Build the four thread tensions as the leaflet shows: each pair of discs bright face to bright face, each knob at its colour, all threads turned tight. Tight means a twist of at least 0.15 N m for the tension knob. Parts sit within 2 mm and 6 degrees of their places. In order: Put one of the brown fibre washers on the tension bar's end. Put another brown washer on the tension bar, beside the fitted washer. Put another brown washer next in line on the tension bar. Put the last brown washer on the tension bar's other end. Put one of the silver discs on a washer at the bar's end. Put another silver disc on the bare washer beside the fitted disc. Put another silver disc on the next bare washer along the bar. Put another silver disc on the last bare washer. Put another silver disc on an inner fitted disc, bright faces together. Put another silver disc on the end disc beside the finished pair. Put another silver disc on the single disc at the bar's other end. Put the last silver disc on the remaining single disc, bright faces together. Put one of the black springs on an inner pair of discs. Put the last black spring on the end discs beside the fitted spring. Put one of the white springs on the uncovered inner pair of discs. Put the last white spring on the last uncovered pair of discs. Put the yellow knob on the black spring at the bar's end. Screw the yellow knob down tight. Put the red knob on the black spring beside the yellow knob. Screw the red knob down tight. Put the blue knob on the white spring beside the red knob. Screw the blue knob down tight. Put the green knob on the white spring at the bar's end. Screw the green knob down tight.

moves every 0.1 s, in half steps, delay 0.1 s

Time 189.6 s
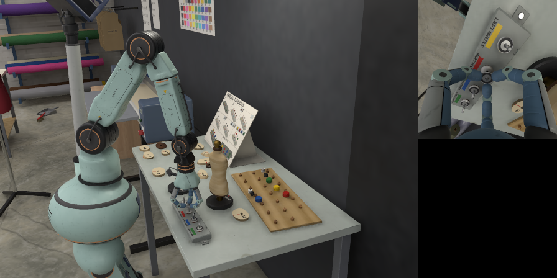C521 R474682563500600500593500536019t500482632i515508632m485508632e449537572

R500510500i495496496
hold
hold
hold
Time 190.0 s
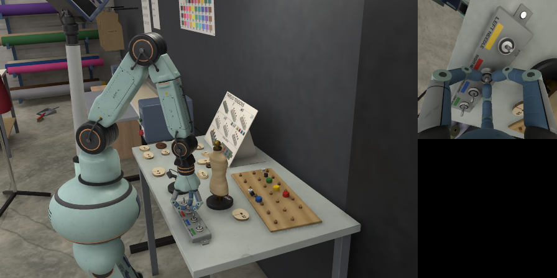C521 R474683563500600500593500535019t500482632i515508632m485508632e450538571

R500506500
R500512500
R500512500
R500508500
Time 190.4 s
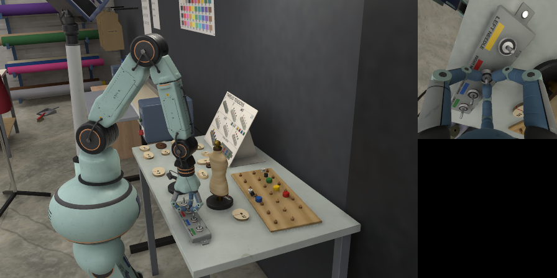C521 R474685563500600500593500536019t500482632i515508632m485508632e452540571

R500504500
R500504500
hold
hold
